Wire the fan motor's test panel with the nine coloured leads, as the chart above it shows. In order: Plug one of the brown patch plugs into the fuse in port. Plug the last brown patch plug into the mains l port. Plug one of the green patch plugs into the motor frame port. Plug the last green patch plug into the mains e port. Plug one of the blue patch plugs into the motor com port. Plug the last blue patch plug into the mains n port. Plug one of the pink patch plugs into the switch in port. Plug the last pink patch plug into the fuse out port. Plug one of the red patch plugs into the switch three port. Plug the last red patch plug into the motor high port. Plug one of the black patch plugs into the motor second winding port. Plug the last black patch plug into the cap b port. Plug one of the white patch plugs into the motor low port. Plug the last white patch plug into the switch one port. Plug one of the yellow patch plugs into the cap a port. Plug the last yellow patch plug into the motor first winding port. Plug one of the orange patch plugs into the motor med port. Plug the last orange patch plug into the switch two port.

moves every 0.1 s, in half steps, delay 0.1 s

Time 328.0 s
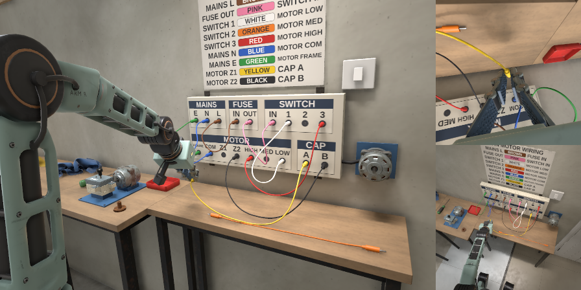C513 R476573458522568570405500530010e442497329

R528460505506534499500
R540460529505528497500
R552470560505518497500
R559488581
R554492585
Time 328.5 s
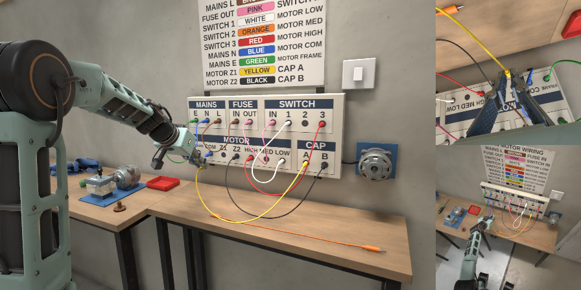C513 R486565467539565565414500551010e446499340

R542496570
R530498548
R518498525
R506500509
hold
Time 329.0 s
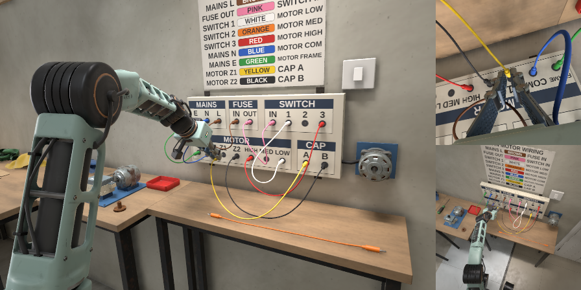C513 R494564481539565566414500551010e452502350

hold
hold
R505498509500502500500
R509498516500504500500
R511500520
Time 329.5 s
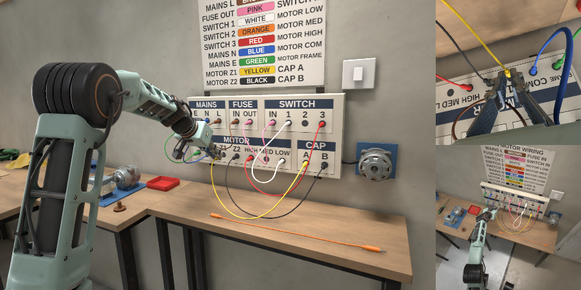C513 R495563482539564566414500551010e452503352

R509500516
R506500511
R503500505
hold
hold
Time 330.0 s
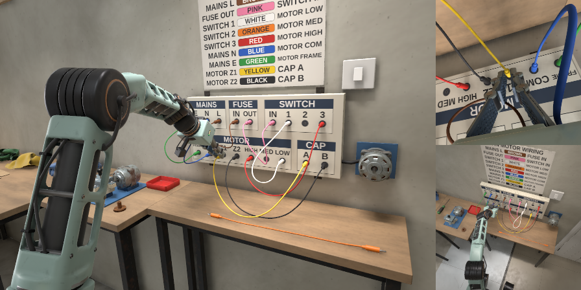C513 R496564485540565565415500552010e453504354

R508500514502500498500
R514500525504500499500
R517500529505500497500
R519500530
R516500525507500497500
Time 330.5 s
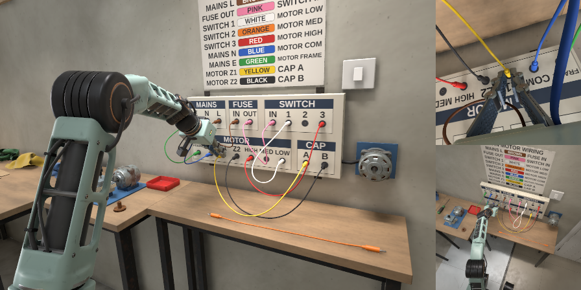C513 R498564488540564565415501552011e454506357

R511500518
R503500505502500500500
R499500496498500502500
R497500493
hold
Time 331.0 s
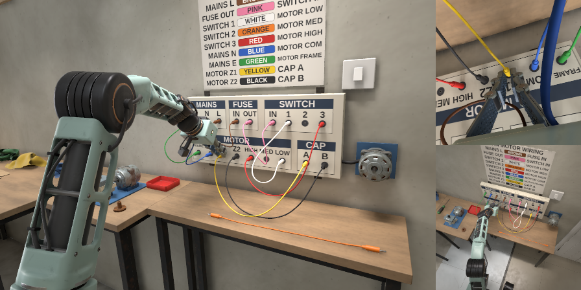C513 R498564488540564566414500552010e454505357

hold
R497500495498502500510
R495498495
R487486481
R480474464
R464474437
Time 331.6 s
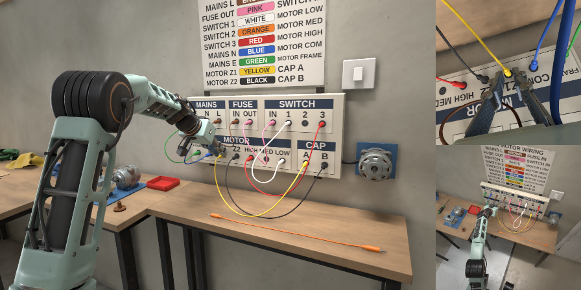C513 R496562486541564565415501552020e452503353

R451486418
R443498409
R447514409498498502500
R460538426495490505500
R477558447491482506500
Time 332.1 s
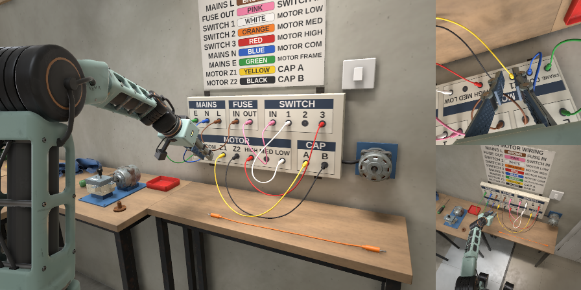C513 R483561463539564566414500551020e442497332

R494560466489476504500
R506546479491472503500
R513532482496470501500
R513524482500472500500
R511516482500472500500
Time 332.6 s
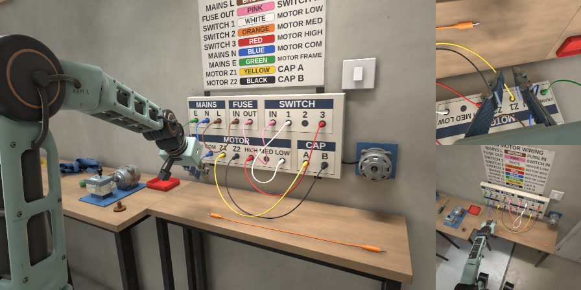C513 R483574456521569569404500529020e442497328

R513516482500472500500
R512514480502468500500
R512514478504466499500
R514512478504464499500
R514512478504462501500
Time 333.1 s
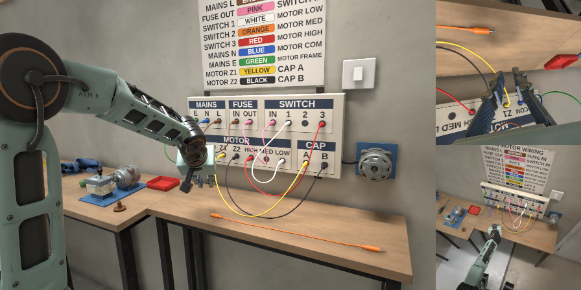C513 R486577450501567574400500501020e445497329

R516510476504460501500
R516508476502458498500
R514510480500460500500
R515512482500460500500
R515512482502460500500
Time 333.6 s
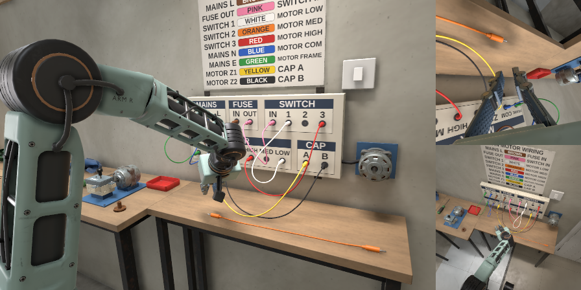C513 R490580444474566571406500465020e456499337

R515512482502462500500
R515514484502462502500
R514514488500464502500
R510512492500472500500
R505506495502482500500
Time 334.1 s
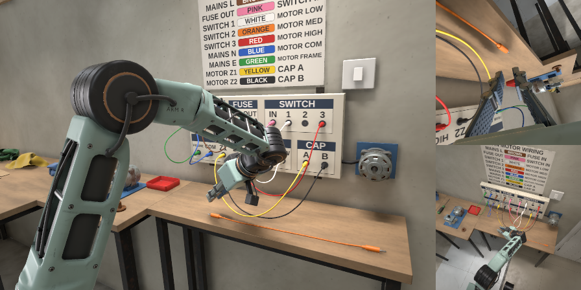C513 R494583440450565558424500435020e470505346

R502504498
R500502500500498500500
hold
hold
R500526502
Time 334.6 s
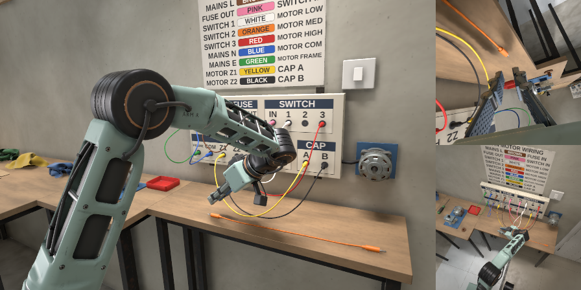C513 R495584439447564555428500431020e471506347

R499548504
R499552504
R502540502
R500534500
R500528500
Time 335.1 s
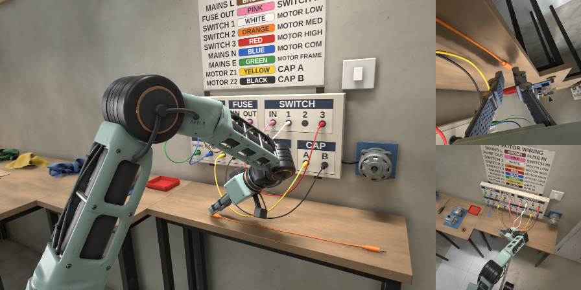C513 R495595440447564555428500431020e475509350

R500514500
hold
hold
R500506500498500500479
hold
hold
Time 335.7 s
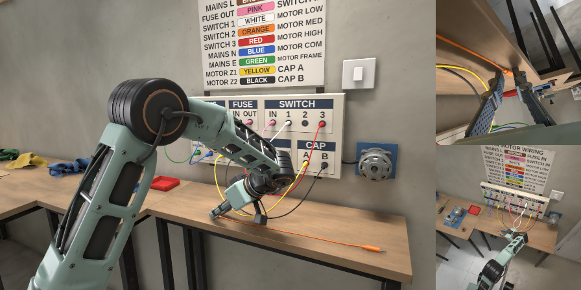C513 R494597440446564555428500430015e476509350

hold
hold
hold
hold
hold
R502480500500502500500
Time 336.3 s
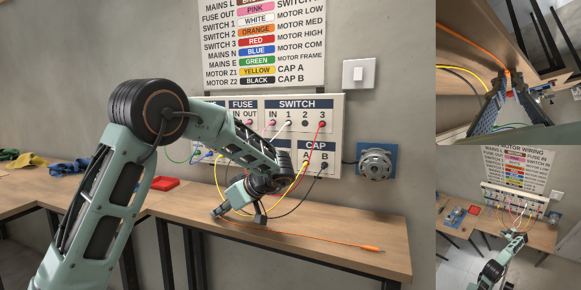C513 R495597440447564555428500431010e475509350

R504456501500508500500
R508442499500518500500
R514446498500530500500
R518454499500536500500
R518460501500538500500
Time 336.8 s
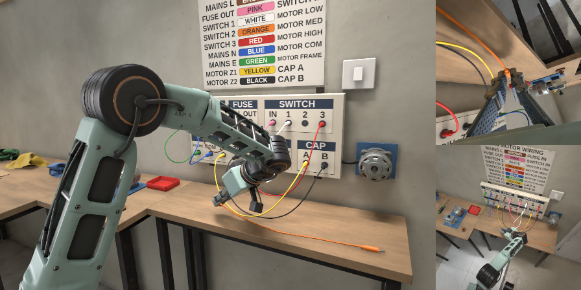C513 R497585440459564565416500446010e466503342

R518466501500540500500
R518472501500538500500
R518476501498538498500
R516480503498538500500
R514480502500540500500
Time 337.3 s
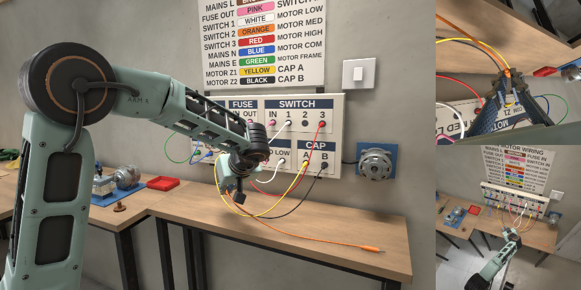C513 R502577440485565575402500480010e454498333

R516482501500540500500
R518482501498538500500
R520482501498538500500
R522482502500538500500
R524482500500538500500
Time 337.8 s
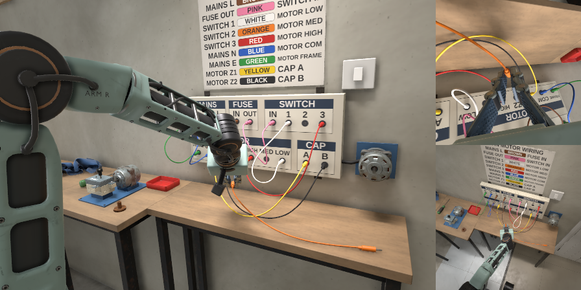C513 R507572441512565575401500517010e445497326

R530480503500538500500
R537474509500538500500
R549472521502536498500
R560470537502532498500
R562478562502520500500
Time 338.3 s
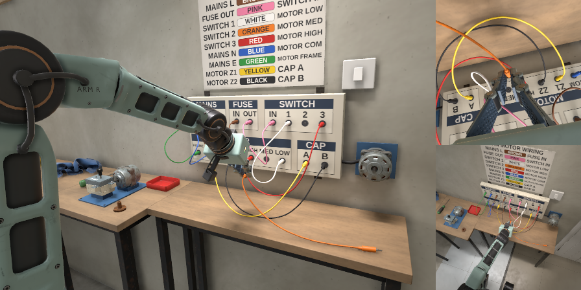C513 R519565445536565567412500548010e446497329

R557488579
R544498573
R530500550502500498500
R514498527
hold
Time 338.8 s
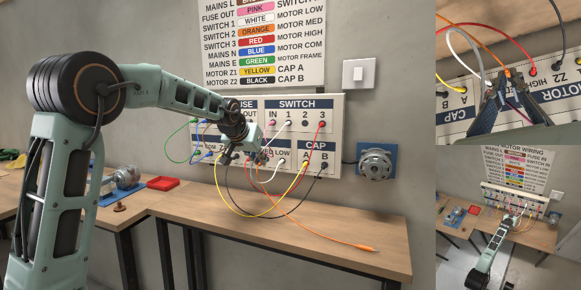C513 R530564461539565566414500551010e456501342

hold
hold
hold
hold
R506498509
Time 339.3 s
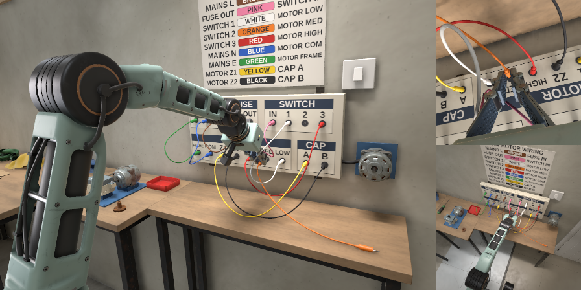C513 R529564461539564566414500551010e456501342

R513498519
R514500523
R511502518
R506500509
hold
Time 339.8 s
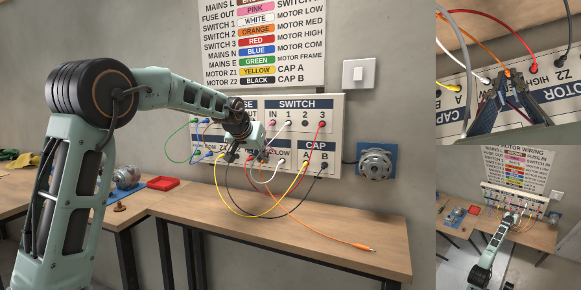C513 R532564465538565566414500551010e459502346

R503500505
hold
R503500507
R509500516502500498500
R514500525
R516500527505500497500
R519500532
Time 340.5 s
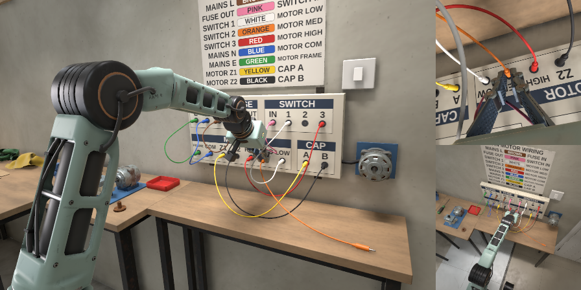C513 R533564467539565566414500550011e460503348

R514500525507500497500
hold
R505498509502500498500
R500498500500500500500
R498498498
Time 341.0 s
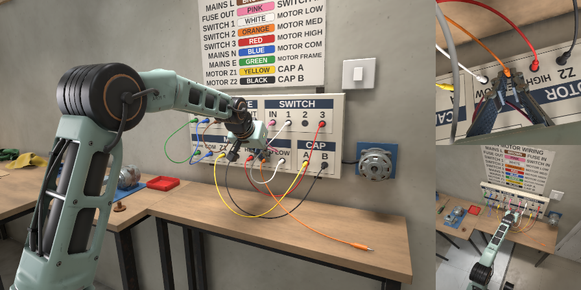C513 R534564468539564566414500550010e461503349

hold
hold
R498500500500500500510
R496498497
R489486484
R480474464500500500503
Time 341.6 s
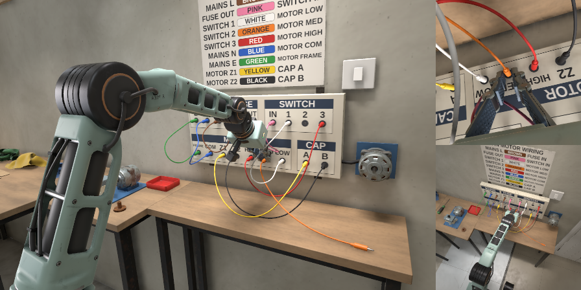C513 R533563466539564566414500550020e459503347

R466476439
R453488419
R447504411
R446520413498504502500
R455536441498514502500
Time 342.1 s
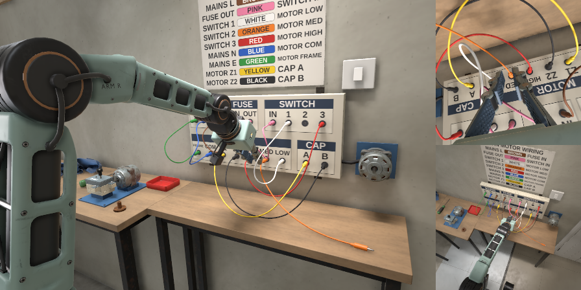C513 R520561446540564566414500551019e446497329

R464544471498522502500
R472548487497526504500
R485544481498530502500
R496546475498534502500
R512544464500538502500
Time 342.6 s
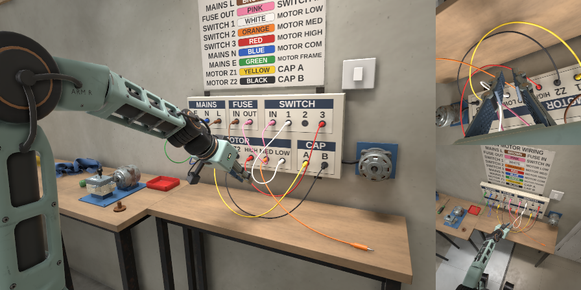C513 R515573439554565553430500571019e443496327

R531540453500538500500
R544534445500538500500
R553530442500540500500
R564526438500540500500
R570520439500540500500
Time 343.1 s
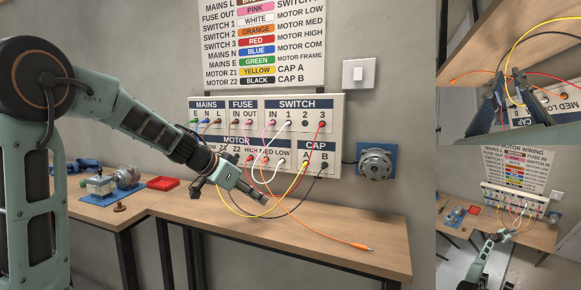C513 R529582422571565528463500593019e446497331

R575512442500540500500
R576506448500540500500
R580502451500540500500e541512530
R581500453500538500500
R581500453500538500500
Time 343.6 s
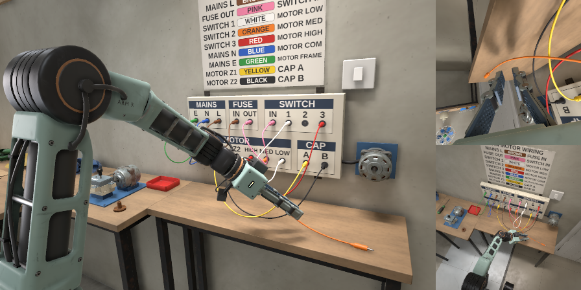C513 R548584410575565504495500600019e455500339

R578500459500538498500
R574502462498538498500
R571502466498538498500
R568500469500538498500
R561498474500536498500
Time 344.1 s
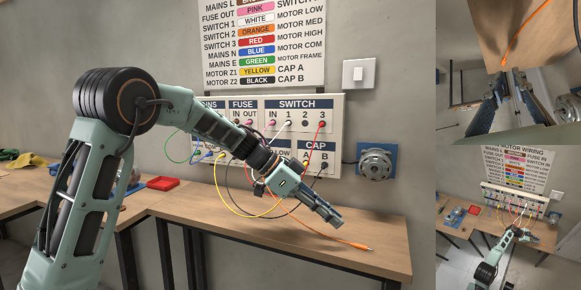C513 R568584400572565476531500595019e468507351

R548498482500530498500
R532500489500522498500
R517498493
R506500499
hold
